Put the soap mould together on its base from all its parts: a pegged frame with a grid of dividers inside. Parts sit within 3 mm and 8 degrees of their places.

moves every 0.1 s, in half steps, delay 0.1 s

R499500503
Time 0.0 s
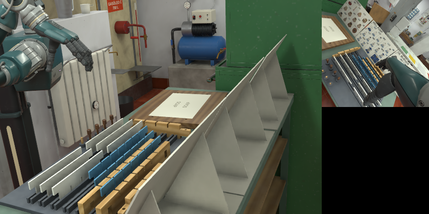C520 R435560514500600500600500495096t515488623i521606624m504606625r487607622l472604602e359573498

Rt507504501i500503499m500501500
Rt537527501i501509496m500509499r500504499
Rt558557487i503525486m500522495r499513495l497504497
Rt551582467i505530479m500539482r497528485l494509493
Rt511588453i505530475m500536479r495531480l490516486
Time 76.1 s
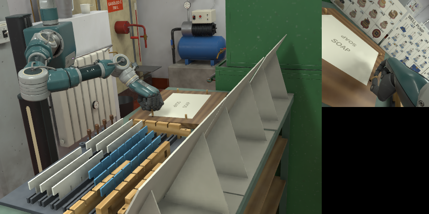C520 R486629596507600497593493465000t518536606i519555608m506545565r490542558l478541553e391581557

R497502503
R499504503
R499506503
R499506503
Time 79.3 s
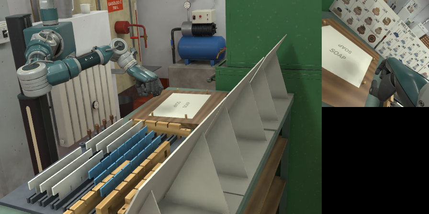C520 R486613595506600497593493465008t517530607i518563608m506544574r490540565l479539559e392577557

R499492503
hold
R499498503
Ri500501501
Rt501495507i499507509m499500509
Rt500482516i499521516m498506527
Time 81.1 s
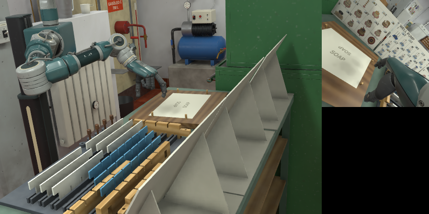C520 R486609594506600498595494469084t515498624i523595626m506599625r490540566l479539559e392575557

R501490470499462503500t500512500i500488500m500488500
R502496468500460500500t500515500i500488500m500488500
R502498468501460502500t500513500i500488500m500488500
R500498468501460502500t500510500i500488500m500488500
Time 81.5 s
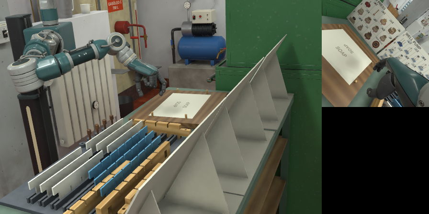C520 R487607588505600498600495493055t515513624i524581625m506584625r490540566l479539559e386572555

R501498470501460502500t500509500i500488500m500488500
R501500470500460500500t500508500i500495500m500488500
R503500470500460500500t500502500i500495500m500495500
R503498470500462500500t500503500i500497500m500495500
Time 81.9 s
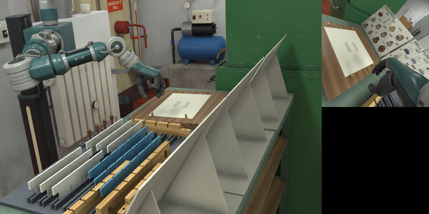C520 R488607581504600500598496521029t515525624i524568625m506570625r490540566l479539559e383571555

R501498470501460502500m500499500
R501498470501460502500t500507498i500497499m500497499r500501498l500500498
R501498470501460502500t500501500i500499500m500499500r501500500l500500501
R503498470500460500500t500504499i500497499m500497499r500500499l500500499
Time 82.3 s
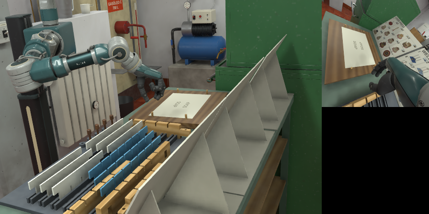C520 R489607574503600501588497547022t515529624i524565625m506566625r490540565l479539559e386572555

R503498470500460500500t500497501i500501501m500501501r500500501l500500501
R501498470500460500500t500499500i500501500m500501500
R501500470501462502500t500498501r500500501
R501500470499462503500
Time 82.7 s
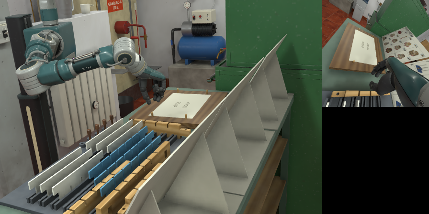C520 R490606568503600502574496567019t515530624i524564625m506564625r490540565l478539559e394575557

R501510470499460503500
R501520470498460501500
R501534477500468500500
R500546487500480500500
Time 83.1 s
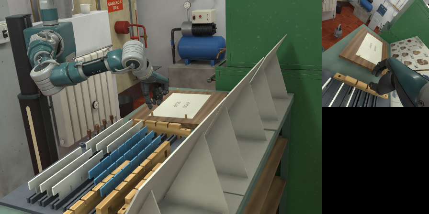C520 R491609560501600502550497586022t515529625i524565625m506565625r490540566l478539559e405577560

R496542495e514504504
R496522501498498501500e504498501
R496502501e504498501
hold
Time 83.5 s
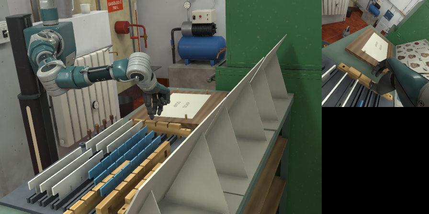C520 R491616558501600503542497591022t515529625i524565625m506565625r490540566l478539559e408578562

R499498503500500500500
hold
hold
R500498500498502501500
